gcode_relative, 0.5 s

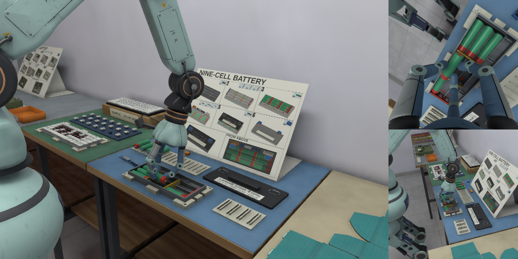R 316 -90 45, -29 11 -95, 96 8 -28, 21, tips 0 -20 147, 15 10 146, -14 10 146. Base. Camera -168 -658 442, 69 63 -34, 68 -73 2

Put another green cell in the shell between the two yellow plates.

G91 G1 X-0.3 Y-3.3 Z-9.6 A-1.9 B0.0 C0.4 S6.1
